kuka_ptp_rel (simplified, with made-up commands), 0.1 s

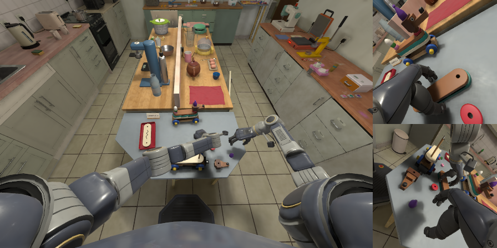R joints 59 48 -74 50 86 -81 -104, 461 -327 82, 0 1 -100, 6 100 1, 63, tips 15 8 124, 23 86 125, 7 86 125, -10 40 66, -21 39 60. L joints -34 46 -50 28 -4 -66 98, 510 -107 31, 0 0 -100, -92 -40 0, 63, tips 15 -7 125, 24 -85 125, 6 -86 125, -10 -40 66, -22 -39 59. Torso joints 764. Base. Head 0 54. Camera 107 -3 794, 58 0 -82, 0 -100 0

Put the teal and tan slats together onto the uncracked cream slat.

R: GRIP(62.9)
L: PTP_REL {A1 -0.76, A2 0.29, A3 0.14, A4 -1.70, A5 0.12, A6 1.07, A7 0.39}
L: GRIP(61.4)
L: SET_thumb({thumb_x 0.1, thumb_y 1.8, thumb_z 0.0})
L: SET_index({index_x 0.0, index_y -1.3, index_z 0.0})
